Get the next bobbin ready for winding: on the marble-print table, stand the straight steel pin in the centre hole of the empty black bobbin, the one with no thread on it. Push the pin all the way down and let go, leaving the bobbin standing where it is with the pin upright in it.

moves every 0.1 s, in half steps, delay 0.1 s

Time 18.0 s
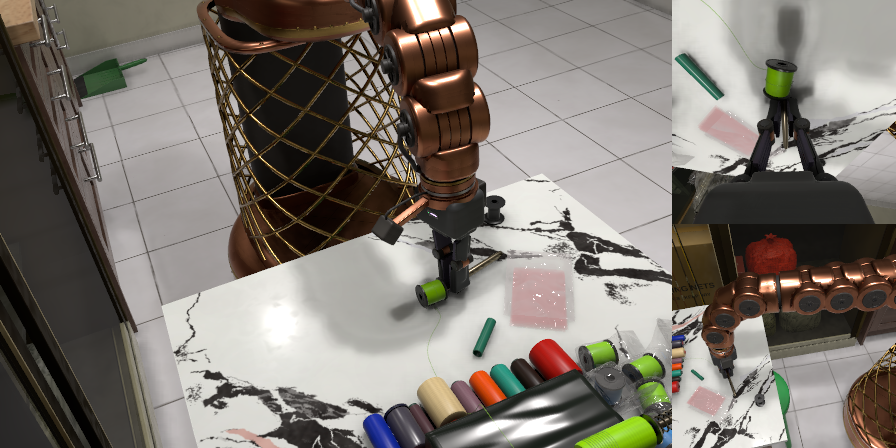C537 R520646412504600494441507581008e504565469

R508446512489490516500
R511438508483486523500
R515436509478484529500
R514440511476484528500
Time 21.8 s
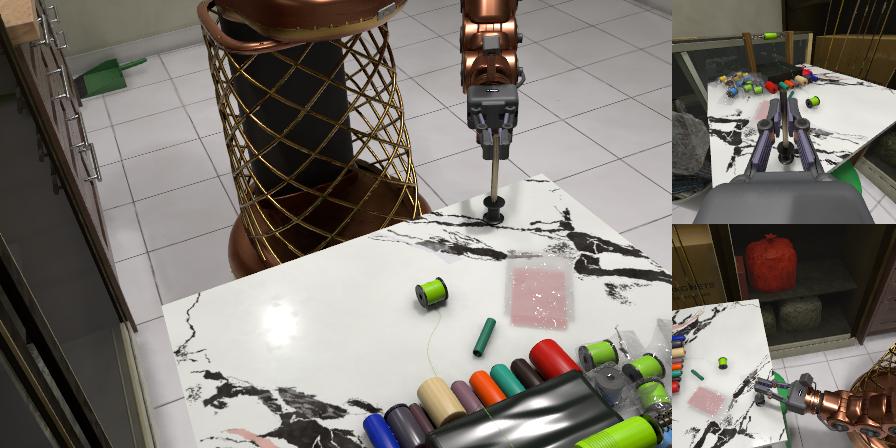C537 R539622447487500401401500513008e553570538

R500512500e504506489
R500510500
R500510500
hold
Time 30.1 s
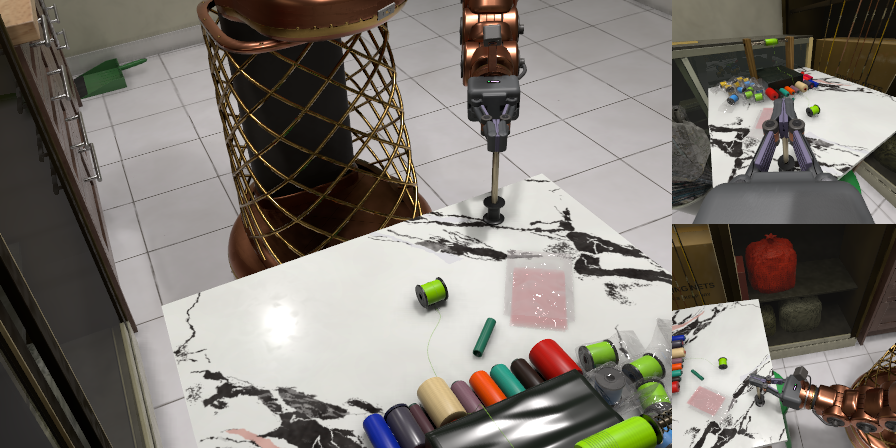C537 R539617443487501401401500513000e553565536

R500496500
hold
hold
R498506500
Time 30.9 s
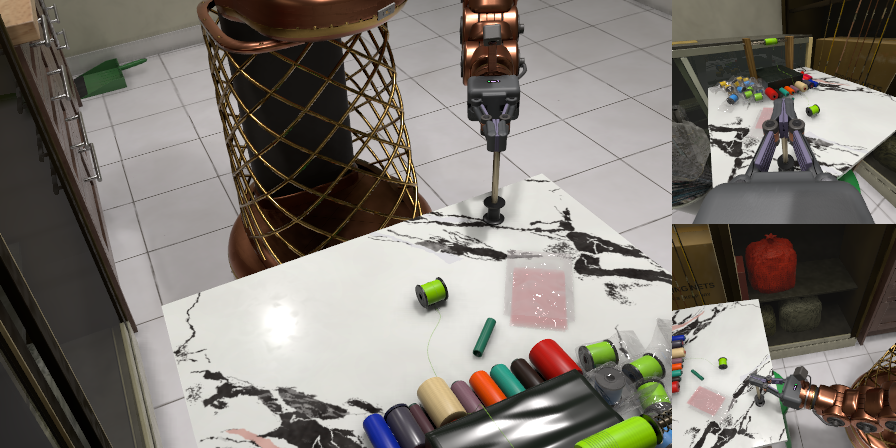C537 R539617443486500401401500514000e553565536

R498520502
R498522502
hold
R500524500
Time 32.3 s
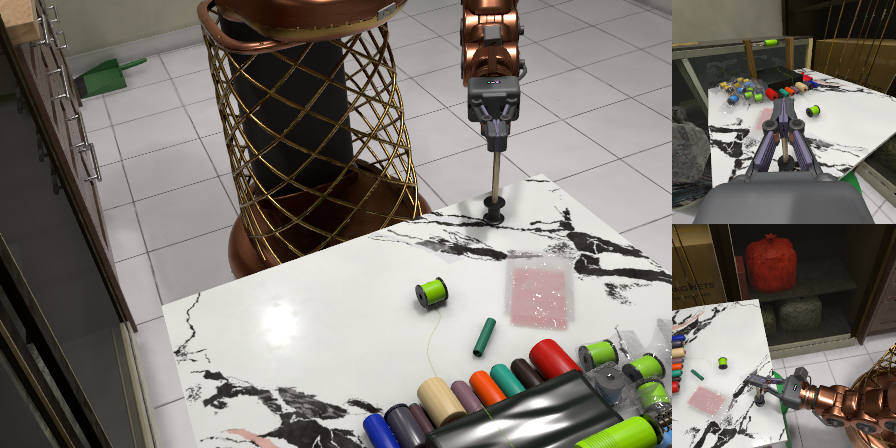C537 R539617443486500401401500514000e552566536

R500512500502500498500
R500516500
R500518500
R498520502
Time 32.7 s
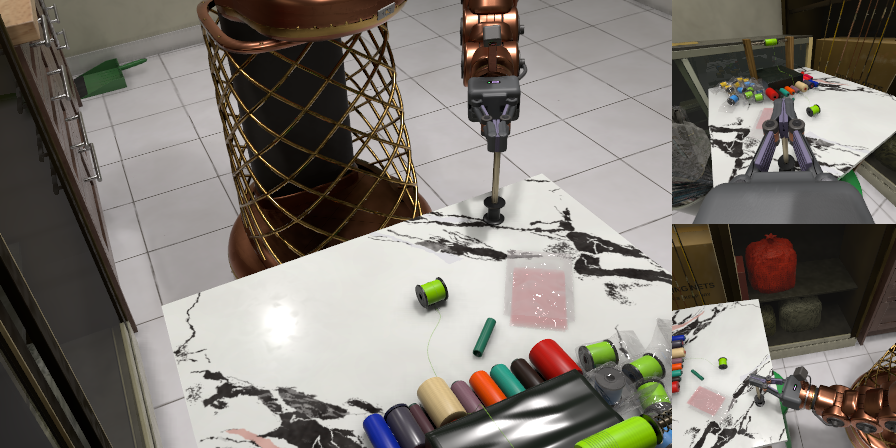C537 R539617443486500401401501514000e552565535

hold
R500522502
R500522500
R500522500506500501500
hold
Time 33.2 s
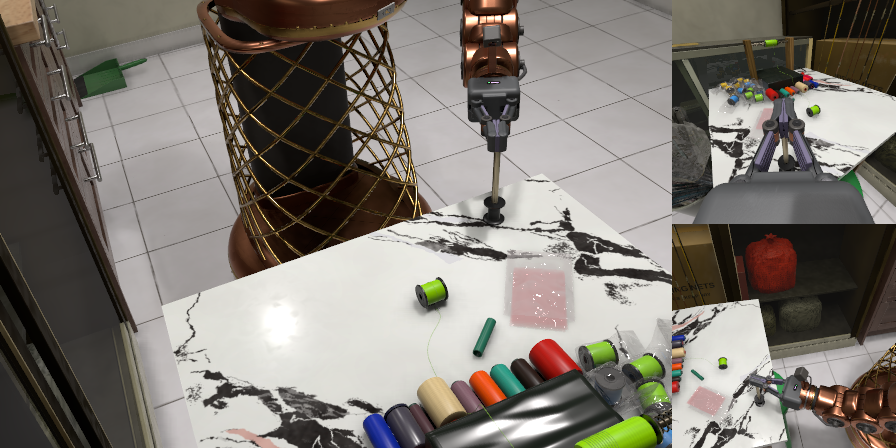C537 R539617443486499401401501514000e552566535

hold
hold
hold
hold
hold
R498522502
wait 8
R500522500
hold
hold
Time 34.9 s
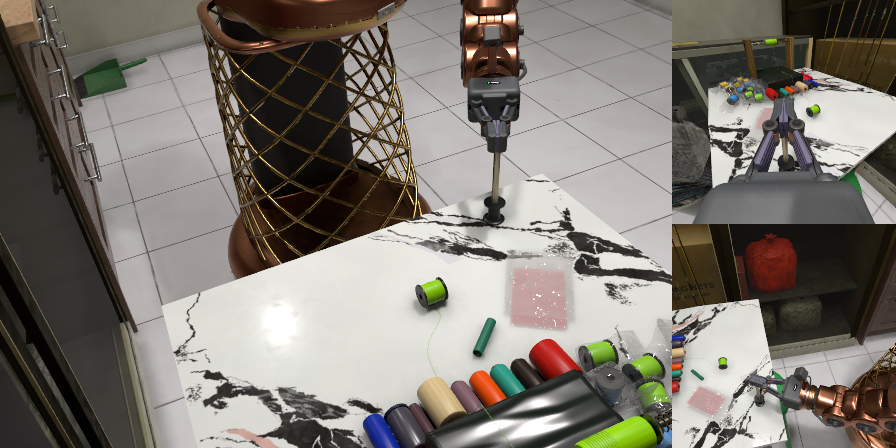C537 R539617443486500401401500514000e552566535

hold
hold
hold
hold
hold
hold
hold
R498524502
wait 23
R500524500
hold
hold
R500502498500500500500
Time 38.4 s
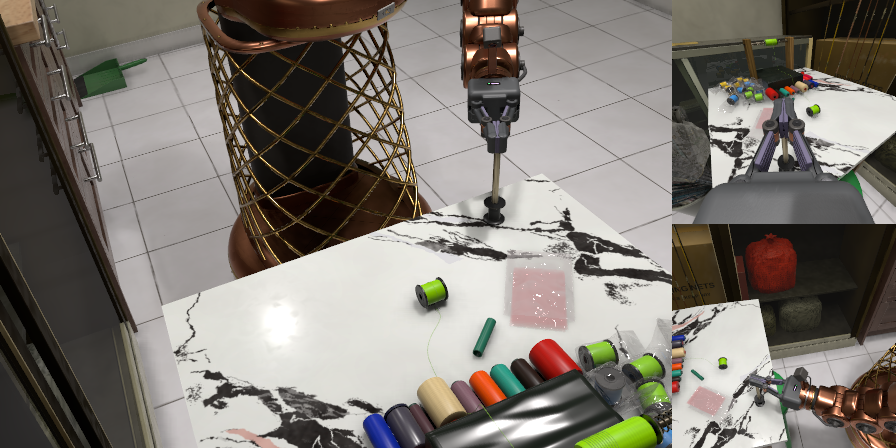C537 R539617443486500401401500514000e552566535

hold
hold
hold
hold
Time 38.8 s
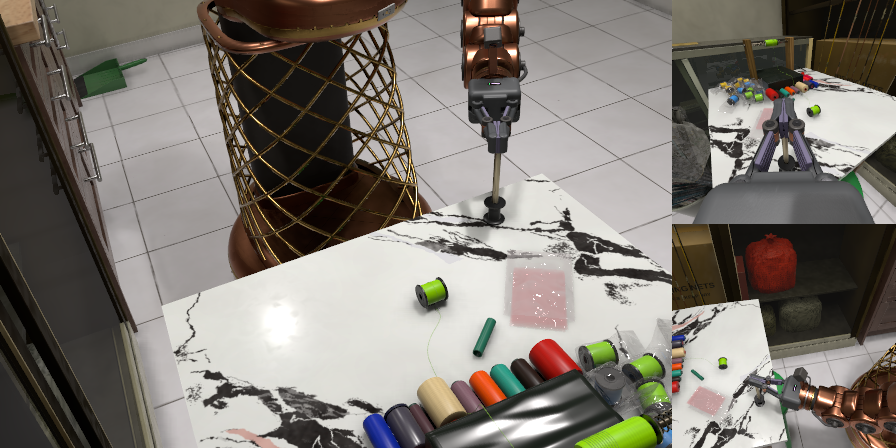C537 R539617443486499401401500514000e552566535

R498504502504500501500
R497504504
R500508502504500501500
R500512502
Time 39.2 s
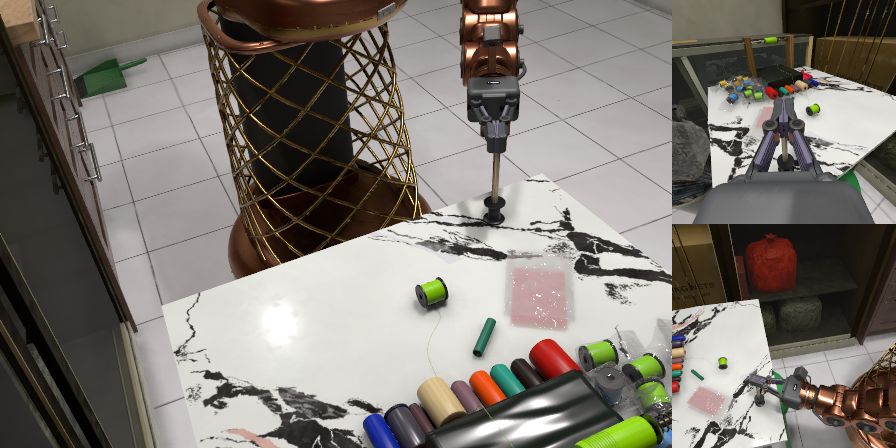C537 R539617443487501401401500513000e552565536

R500516502
R500518500
hold
hold
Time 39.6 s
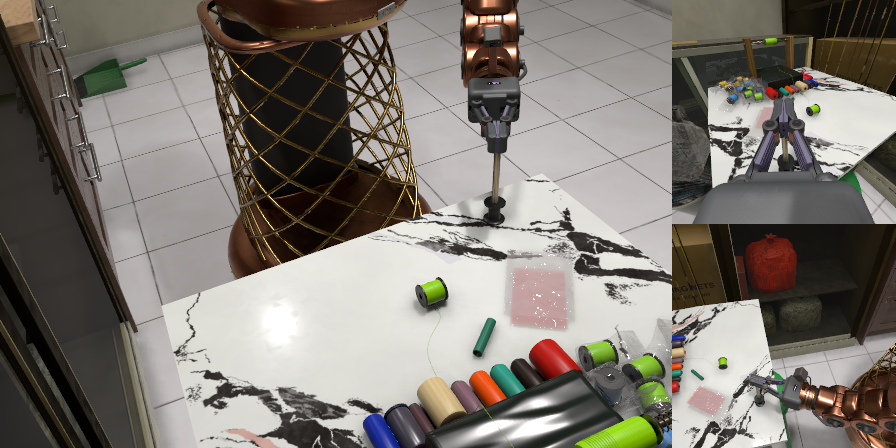C537 R539617443486500401401500514000e552566535

R498520502
hold
hold
hold
hold
hold
hold
hold
R500520500
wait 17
R500520502
hold
hold
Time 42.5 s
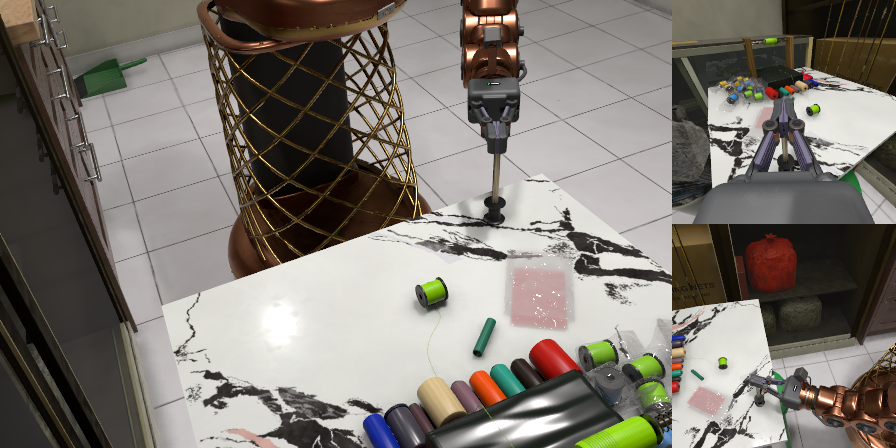C537 R539617443486500401401500514000e552566535

hold
hold
R498522500
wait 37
R500522502
hold
hold
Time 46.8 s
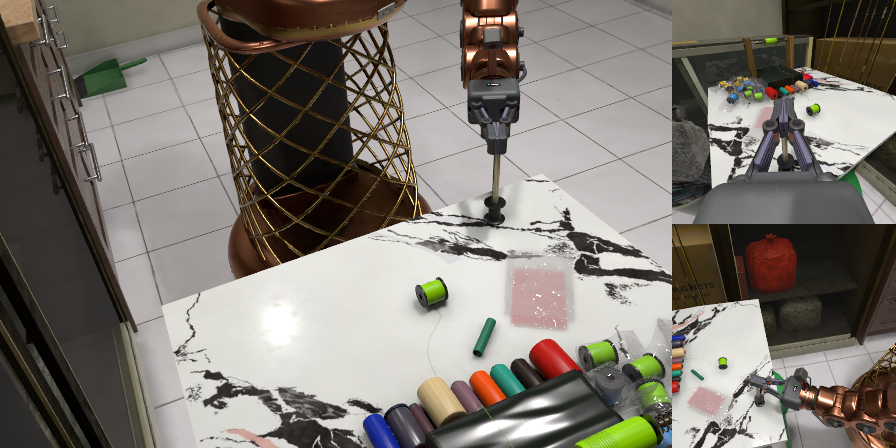C537 R539618443486500401401500514000e552567535

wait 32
R498522500
hold
hold
hold
hold
hold
hold
hold
hold
hold
hold
hold
hold
hold
hold
hold
hold
hold
hold
hold
hold
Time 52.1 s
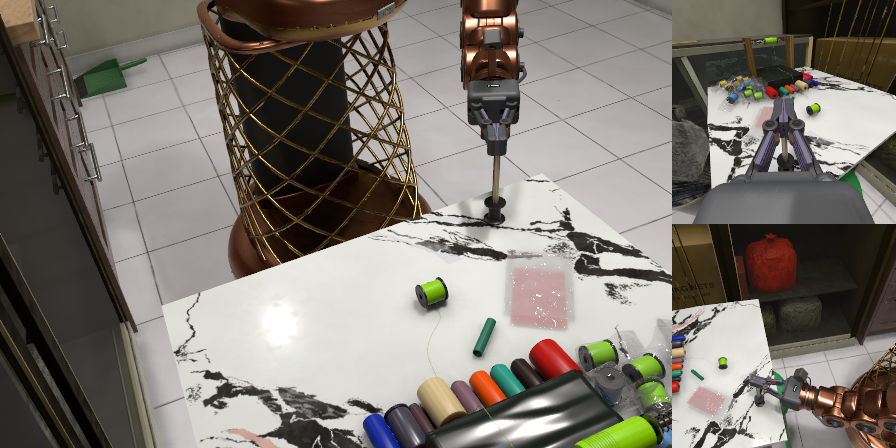C537 R539618443486500401401500514000e552567535

hold
hold
hold
hold
hold
hold
hold
hold
hold
hold
hold
hold
hold
hold
hold
R500522502
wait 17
R498522500
hold
hold
hold
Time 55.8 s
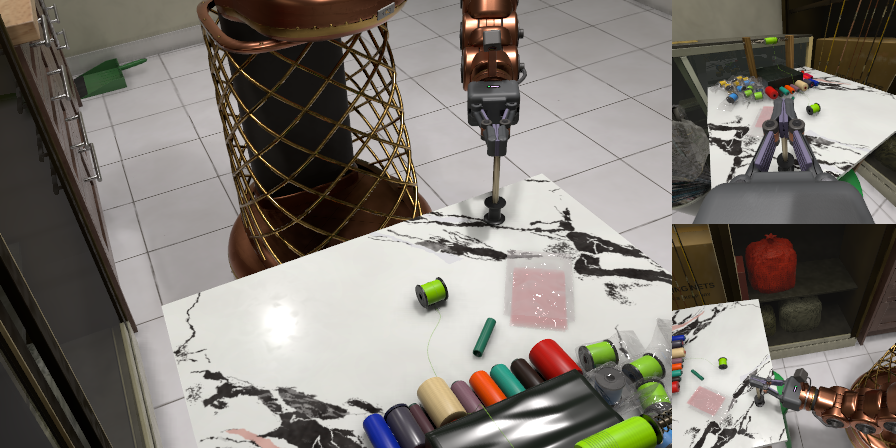C537 R539618443486500401401500514000e552567535

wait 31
R500522502
hold
R498522500
hold
hold
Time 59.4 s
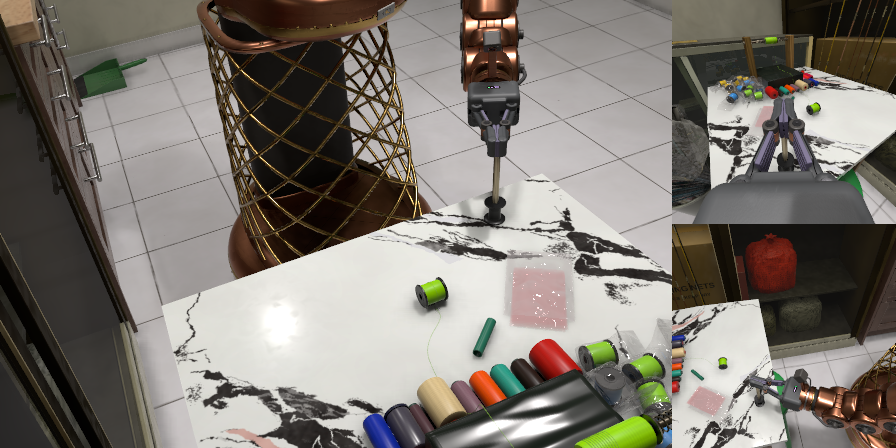C537 R539619443486500401401500514000e552567535

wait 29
R500522500
hold
R498522502
hold
hold
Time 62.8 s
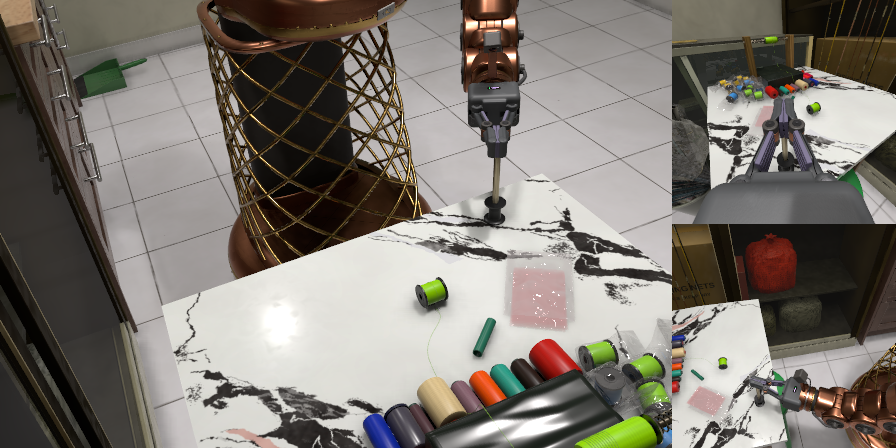C537 R539619443486500401401500513000e552568535

hold
hold
hold
hold
hold
hold
hold
hold
hold
hold
hold
hold
hold
hold
hold
hold
hold
hold
hold
hold
R498522500
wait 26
R500522500
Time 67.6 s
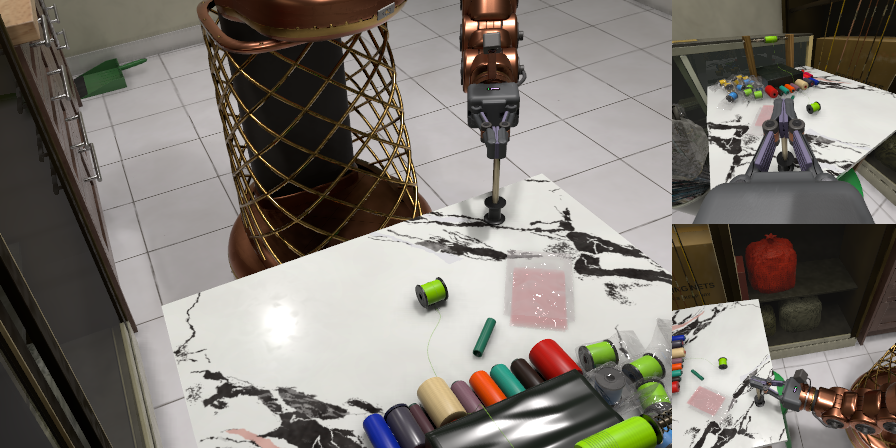C537 R539619443486500401401500514000e552568535

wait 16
R498522502
hold
hold
hold
hold
hold
hold
hold
hold
hold
hold
hold
hold
hold
R498522500
hold
hold
